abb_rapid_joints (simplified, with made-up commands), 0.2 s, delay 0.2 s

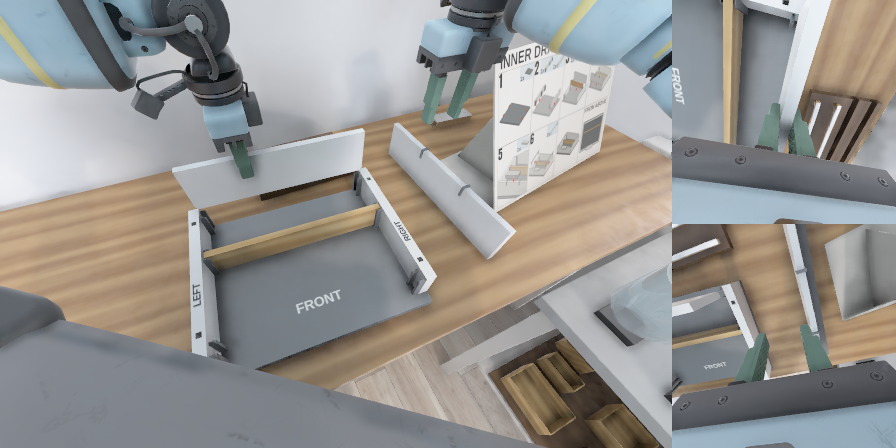R joints 131 5 -81 48 92 -105 12, 632 -63 213, 0 0 -100, 54 -84 0, 40. L joints 143 47 -106 105 -75 87 -3, 502 240 149, 0 0 -100, 85 53 0, 12. Torso joints 366. Base. Head 13 53. Camera 202 16 439, 59 13 -80, 22 -98 0
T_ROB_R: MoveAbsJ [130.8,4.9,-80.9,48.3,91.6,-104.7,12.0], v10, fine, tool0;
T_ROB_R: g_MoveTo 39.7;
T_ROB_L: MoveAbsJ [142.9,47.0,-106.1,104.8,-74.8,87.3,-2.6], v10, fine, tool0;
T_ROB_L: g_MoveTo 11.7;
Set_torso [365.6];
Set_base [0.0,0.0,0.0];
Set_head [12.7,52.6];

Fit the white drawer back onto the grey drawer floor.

T_ROB_R: MoveAbsJ [130.7,4.9,-80.9,48.4,91.6,-104.6,12.0], v10, fine, tool0;
T_ROB_L: MoveAbsJ [142.4,47.3,-106.1,105.3,-75.2,86.7,-2.3], v30, fine, tool0;
T_ROB_L: g_MoveTo 0.0;
